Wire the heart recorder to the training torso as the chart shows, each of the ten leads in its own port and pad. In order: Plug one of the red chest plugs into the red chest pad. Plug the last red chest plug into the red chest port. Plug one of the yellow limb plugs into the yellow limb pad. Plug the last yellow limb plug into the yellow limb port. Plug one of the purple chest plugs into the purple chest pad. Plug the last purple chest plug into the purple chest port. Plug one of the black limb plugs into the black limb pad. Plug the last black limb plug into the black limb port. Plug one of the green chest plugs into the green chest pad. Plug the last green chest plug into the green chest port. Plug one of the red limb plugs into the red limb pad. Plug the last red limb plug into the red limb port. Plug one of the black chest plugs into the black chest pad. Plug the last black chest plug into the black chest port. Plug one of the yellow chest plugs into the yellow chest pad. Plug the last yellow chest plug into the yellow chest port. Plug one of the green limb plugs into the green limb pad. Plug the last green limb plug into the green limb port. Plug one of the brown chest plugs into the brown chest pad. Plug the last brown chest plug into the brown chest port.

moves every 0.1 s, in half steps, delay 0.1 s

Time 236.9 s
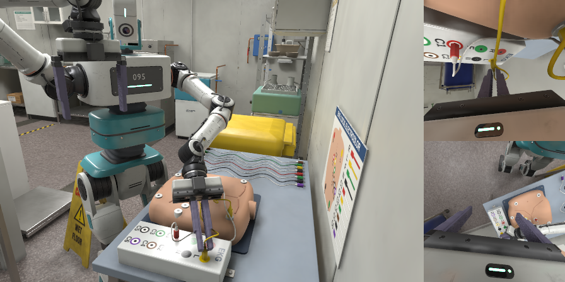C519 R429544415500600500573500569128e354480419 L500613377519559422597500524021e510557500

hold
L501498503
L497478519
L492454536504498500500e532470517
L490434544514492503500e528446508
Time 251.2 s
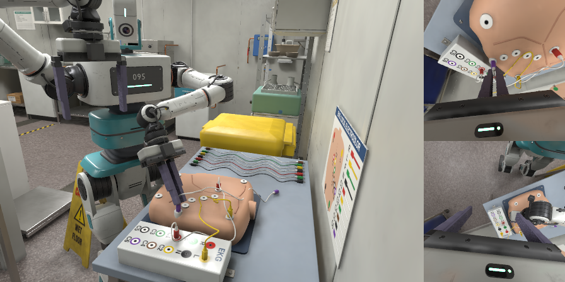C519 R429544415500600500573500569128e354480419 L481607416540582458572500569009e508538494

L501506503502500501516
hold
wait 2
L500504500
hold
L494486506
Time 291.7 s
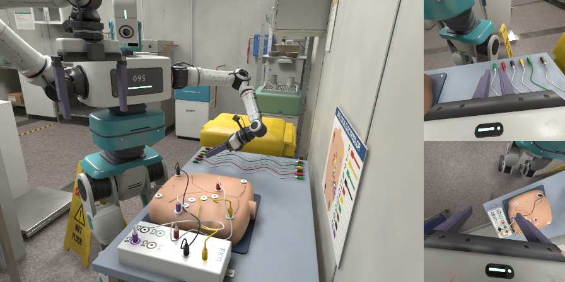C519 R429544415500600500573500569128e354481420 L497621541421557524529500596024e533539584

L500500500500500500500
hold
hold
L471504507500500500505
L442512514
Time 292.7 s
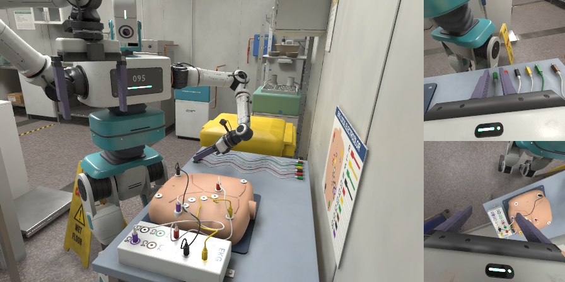C519 R429544415500600500573500569128e354481420 L483628545421557524529500596029e532541587

L500522500
L500512500
hold
hold
L502502501499500497470
hold
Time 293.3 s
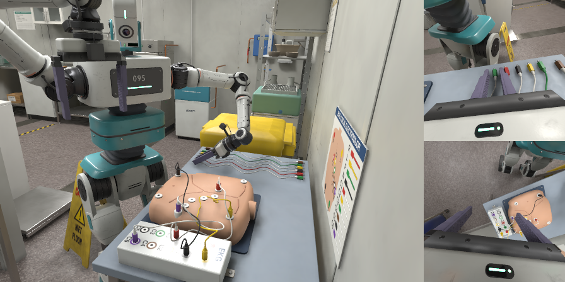C519 R429544415500600500573500569128e354481420 L483632545421557524529500596029e533543585

hold
hold
hold
hold
L500502500
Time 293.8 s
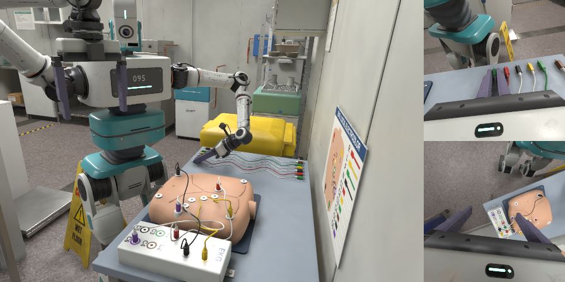C519 R429544415500600500573500569128e354481420 L483632545422558523529500596013e532543585

hold
L501486498
L501458498
L500428491499502497500
L501408480498504492500
L503402470497506489500
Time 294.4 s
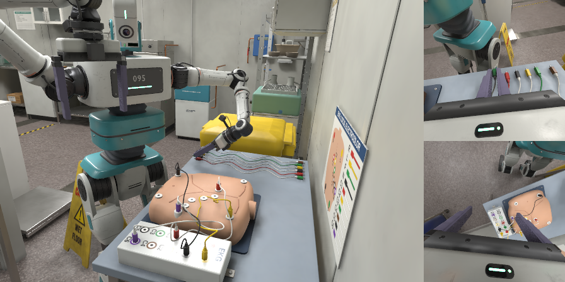C519 R429544415500600500573500569128e354481420 L483620543424560524529500596013e531540590

L505406457496508486500
L506414442493510483500
L507424429493512480500
L509438416492514477500
L512450406488516475500
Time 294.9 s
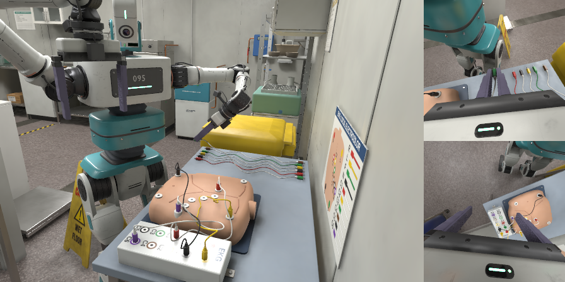C519 R429544415500600500573500569128e354481420 L485597528438574526538499592013e532534586

L512462402485516474500
L511472399484514471500e514454403
L510482401484514471500
L511490404481516472500
L511494408480516473500
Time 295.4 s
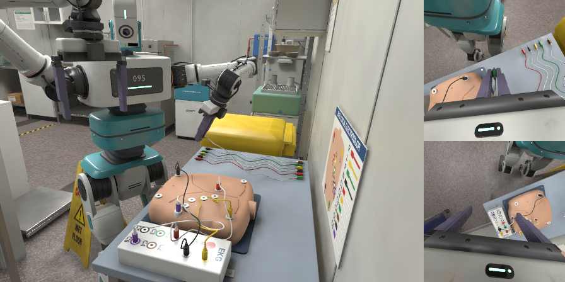C519 R429544415500600500573500569128e354481420 L488589501464591523552499585013e538522559

L512498411480516473500
L511500413478516473500
L510502414477516474500e482474440
L510504419477516474500
L510506422476518473500
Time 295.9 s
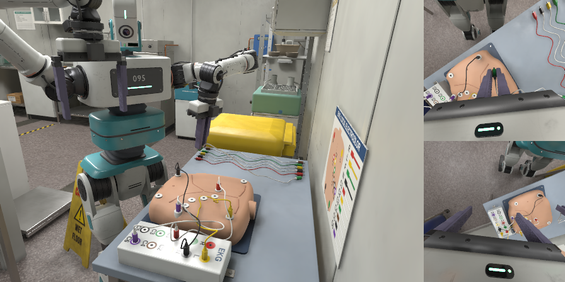C519 R429544415500600500573500569128e354481420 L491588477491599508565500576013e534515538

L509508423475518475500
L510510426476516478500
L509512428476516478500
L508516430473516479500e487496473
L507520431472516480500
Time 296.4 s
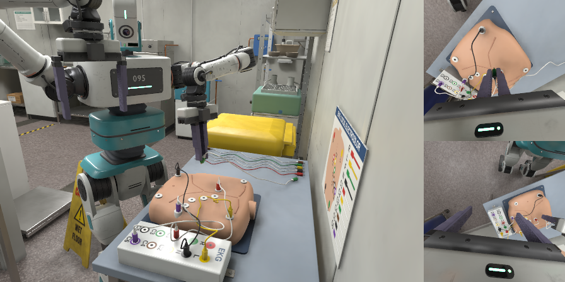C519 R429544415500600500573500569128e354481420 L494591456514598485576499565013e530513526

L508524434472518480500
L509532441472516480500
L508540447472516480500
L504546459475516484500
L503548474481512490500
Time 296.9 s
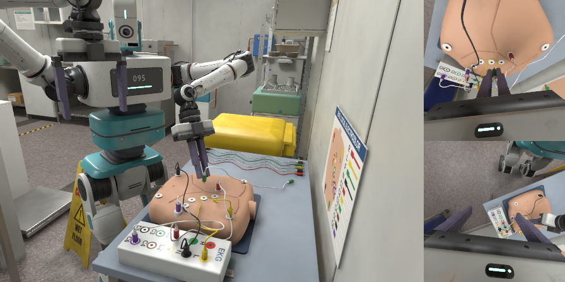C519 R429544415500600500573500569128e354481420 L496600439527587458585499552013e528517520

L502538488488506493500e503526495
L502518496495502497500e501506498
hold
hold
hold
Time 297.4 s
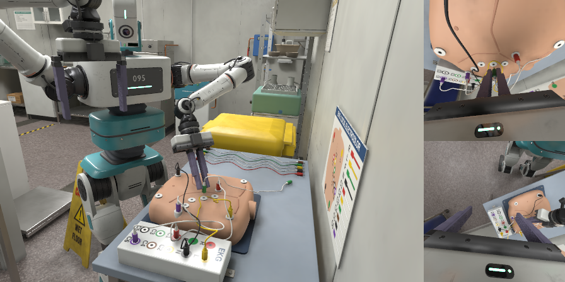C519 R429544415500600500573500569128e354481420 L496607437528582450588500548013e528522518

hold
hold
hold
hold
hold
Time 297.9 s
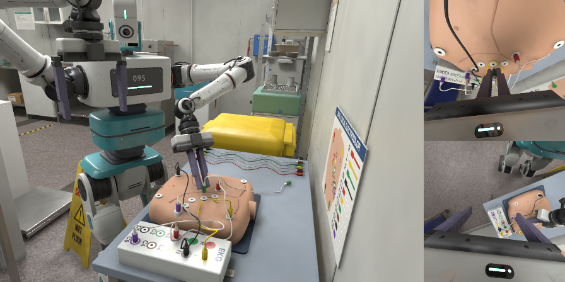C519 R429544415500600500573500569128e354481420 L496606437528582450588500548013e528522518

L500502500
L498508499
L497516501
L499516502
L500512500
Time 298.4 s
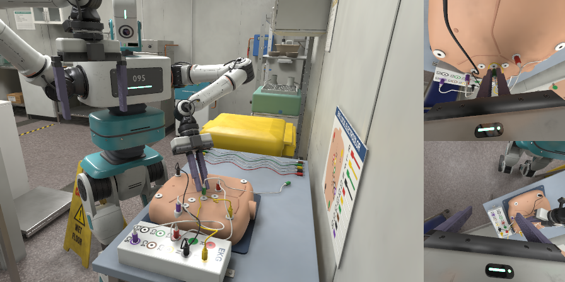C519 R429544415500600500573500569128e354481420 L496609437528582450587500549013e528523518

L500512500
L501514503502500501500
L500518504
L501522507504500502500
L502526510507500504500
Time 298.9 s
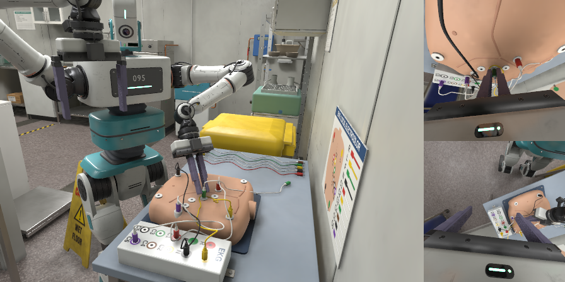C519 R429544415500600500573500569128e354481420 L496611437528582449588500548013e528526517

L501532512510498503500
L501528512508498502500
L502522510
L502512505504500502500
L500500500502500501500
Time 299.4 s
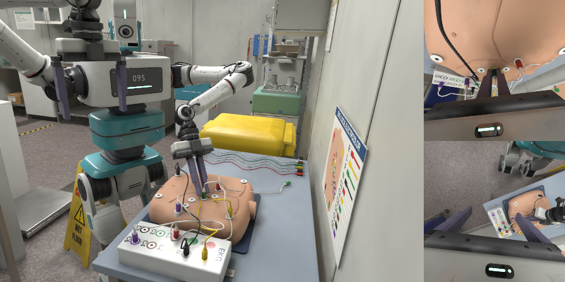C519 R429544415500600500573500569128e354481420 L496612437528582450588500548013e528527517

L500498500500500500500
hold
L500498500500500500500
hold
hold
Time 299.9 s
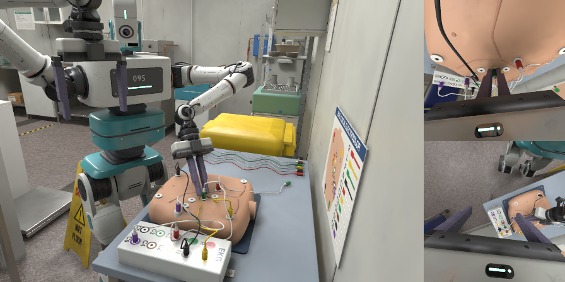C519 R429544415500600500573500569128e354481420 L496612437528582450588500548013e528527517

L500498500500500500511
hold
hold
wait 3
L499496502
L493474512e501474507
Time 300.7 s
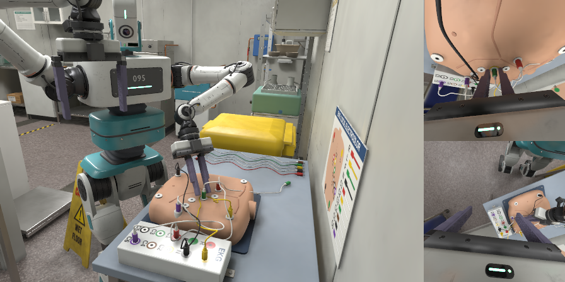C519 R429544415500600500573500569128e354481420 L496612437528582450588500548024e528526517

L487448525504502502500
L487434529512512504500
L490434531520520509500
L513450534526524511500
L539470537528526511500
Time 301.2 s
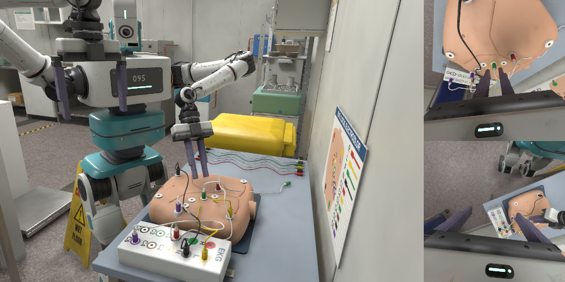C519 R429544415500600500573500569128e354481420 L494598443521587455591499541024e530516524

L555484537528526508500
L560490537528524508500
L560494537528524506500
L559498538529526504500e504502514
L559498538528526503500e501500503
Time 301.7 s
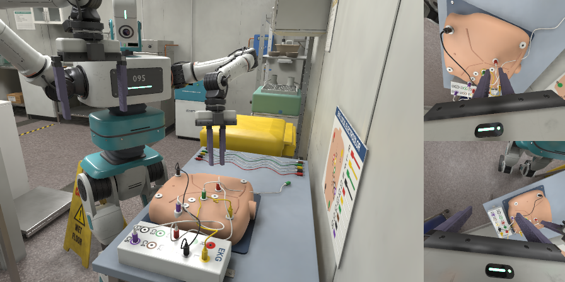C519 R429544415500600500573500569128e354481420 L508593453505597476598500518024e534514537

L560498537529526502500e500502496
L561500535530526500500e497504485
L561500535529526497500e495502479
L561498535529526497500e493500478
L560500537528526495500
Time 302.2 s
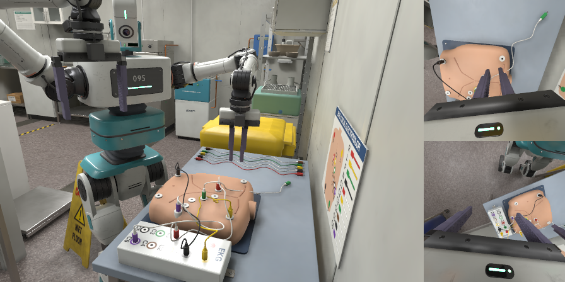C519 R429544415500600500573500569128e354481420 L524593463500600503600500493024e533515536

L560502537529526493500
L562502536527524492500
L563504534527524492500
L561508535528526490500
L559512534527526487500e490502476
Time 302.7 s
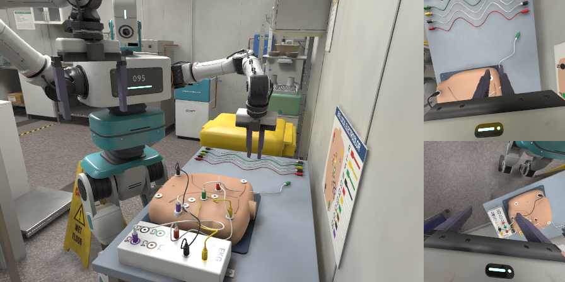C519 R429544415500600500573500569128e354481420 L541593474508596528595501470024e532516529

L561514535525526486500e492502477
L559516534524526485500e495506484
L557524533524524485500e497514485
L555532529524524485500e497520485
L551538527523526483500e497520485
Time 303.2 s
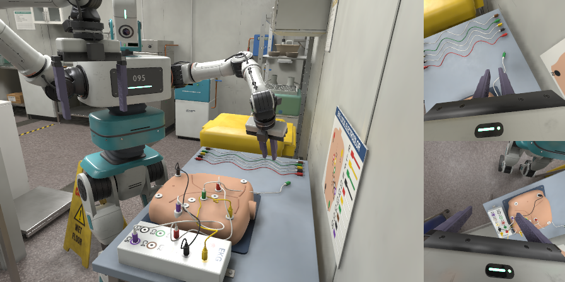C519 R429544415500600500573500569128e354481420 L558598483528584546585500448024e530518523

L545544526521526482500
L540552524521526482500
L531560519520526479500e499548486
L521564511518524480500e497556485
L512560507513518484500e498558487
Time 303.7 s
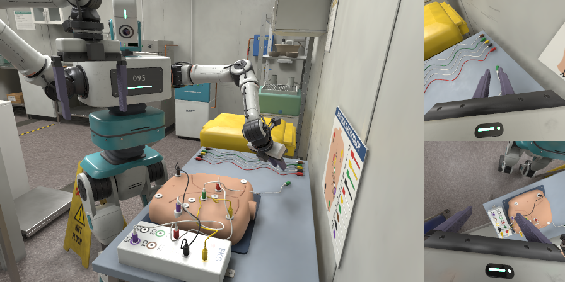C519 R429544415500600500573500569128e354481420 L569611490554566552570500428024e529527519

L505550503508514489500e497552494
L502530501e499534497
hold
hold
hold
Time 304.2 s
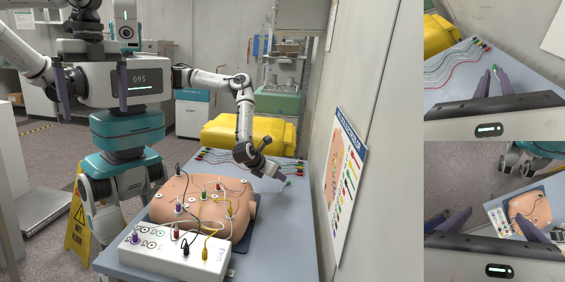C519 R429544415500600500573500569128e354482420 L571622491564557551562500421024e528538517

Re499488497 L522506519498500504505
L543512534495502504500e524506552
L547518539494502506500e528520563
L539526532496502507500e518522546
L523526517e507518522
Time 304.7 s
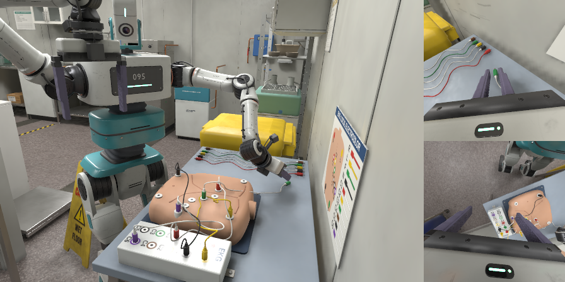C519 R429544415500600500573500569128e354480420 L578624497563561549561500421027e532540525

L507530504
L500526500
L500520500
L500512500
hold
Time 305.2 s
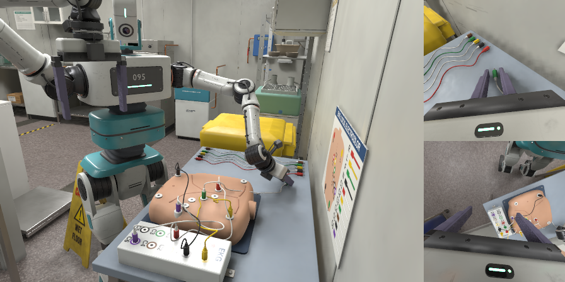C519 R429544415500600500573500569128e354480420 L581631499562562548561500421029e532545527

hold
hold
L500500500498500499470
hold
hold
hold
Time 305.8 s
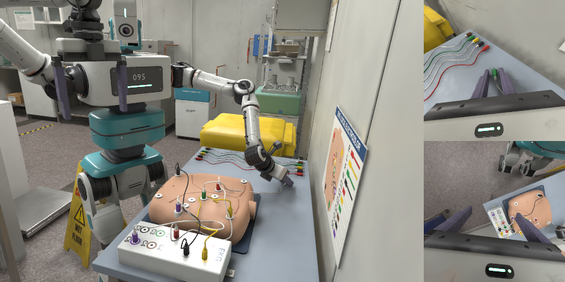C519 R429544415500600500573500569128e354480420 L581632499562562547561500421019e532545527

hold
hold
L498484499499500502500
L497458496498500504500
L492432494495500509500
L484416487490498515500
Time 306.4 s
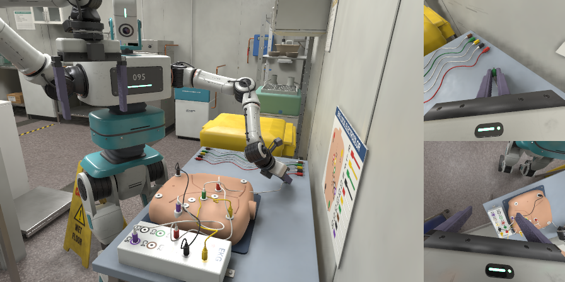C519 R429544415500600500573500569128e354480420 L581629499562563547561500420013e534542529

L474410477486498517500e511438531
L462412466485498519500e505442521
L450422457486498522500e500454509
L441432450486496522500e496468498
L434442442484496521500e493470487
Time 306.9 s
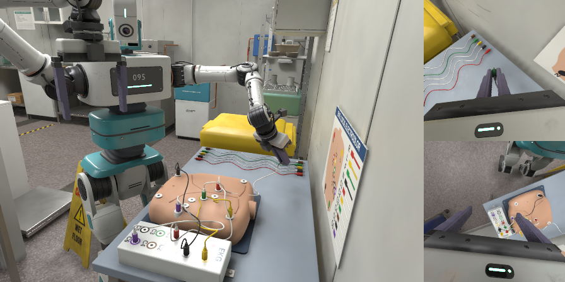C519 R429544415500600500573500569128e354481420 L572604491549578538561500421013e536527536

L428454436484498521500
L425462433483498523500
L422470429481498522500
L418478429481498522500
L418484429482498520500e487494466
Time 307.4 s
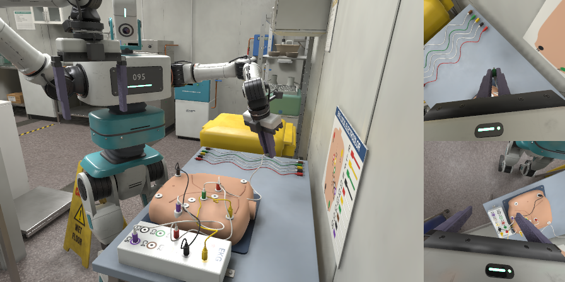C519 R429544415500600500573500569128e354480420 L552591473531592525563500423013e534522531

L418488429481498522500e486496463
L417490426481498522500e486502467
L415496425481498522500e485508465
L415498425481498522500e484508466
L414502427481498522500
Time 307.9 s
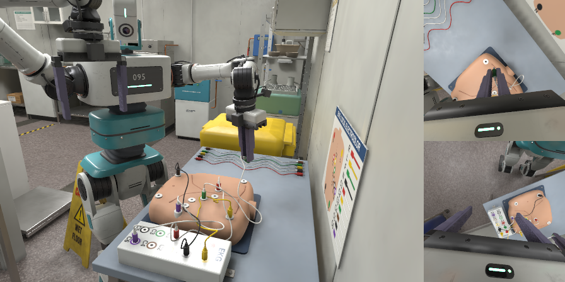C519 R429544415500600500573500569128e354480420 L529588453511599510565500424013e530522521

L417504426481498522500
L417504426480498521500
L415508425479496523500
L415510425479498523500e482520470
L417514426481498522500
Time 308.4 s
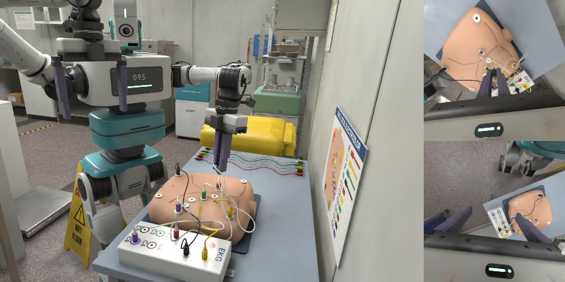C519 R429544415500600500573500569128e354480420 L505589432491599492567500426013e525527512

L418518429480498521500
L418524429480498521500
L421530431480498521500
L425540433481498519500e476542478
L435552440481498519500
